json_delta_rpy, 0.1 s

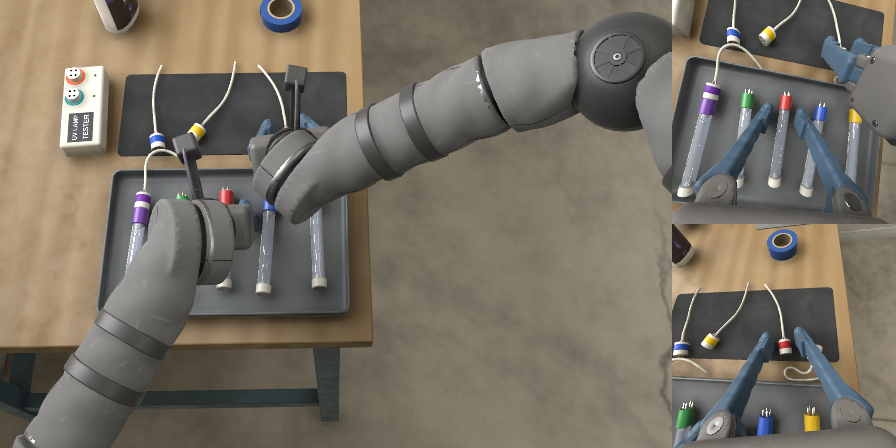R 674 35 22, 66 -17 -73, -25 -97 0, 33. L 590 158 23, 47 -20 -86, -38 -93 0, 34. Camera 168 188 903, 36 -16 -92, -41 -91 0

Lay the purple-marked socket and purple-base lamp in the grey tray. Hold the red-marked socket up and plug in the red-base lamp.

{"right": {"grip": 0.00}, "left": {"grip": 0.00}}
